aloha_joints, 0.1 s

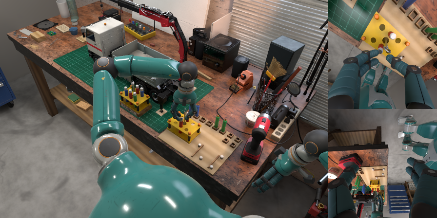R joints 118 100 -62 134 124 -78 -109, 361 -191 989, 4 33 -94, -99 12 0, 110, tips 0 -64 146, 12 63 147, -12 63 147. L joints 129 76 -83 113 -71 91 2, 463 195 951, 0 2 -100, 46 -89 -2, 16, tips 0 17 146, 12 -16 147, -12 -16 147. Torso joints 368. Base. Camera -227 -184 1735, 60 41 -69, 57 -82 0
[2.254, 1.331, -1.452, 1.976, -1.240, 1.584, 0.036, 0.13, 0.000, 0.017, 0.146, 0.012, -0.016, 0.147, -0.012, -0.016, 0.147, 2.052, 1.742, -1.084, 2.340, 2.160, -1.358, -1.894, 0.87, 0.000, -0.064, 0.146, 0.012, 0.063, 0.147, -0.012, 0.063, 0.147, 0.368, 0.000, 0.000, 0.000]

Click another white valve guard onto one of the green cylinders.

[2.342, 1.297, -1.455, 2.039, -1.168, 1.592, 0.259, 0.14, 0.000, 0.018, 0.146, 0.012, -0.016, 0.147, -0.012, -0.017, 0.147, 2.054, 1.743, -1.082, 2.339, 2.162, -1.361, -1.894, 0.87, 0.000, -0.064, 0.146, 0.012, 0.063, 0.147, -0.012, 0.063, 0.147, 0.367, 0.000, 0.000, 0.000]
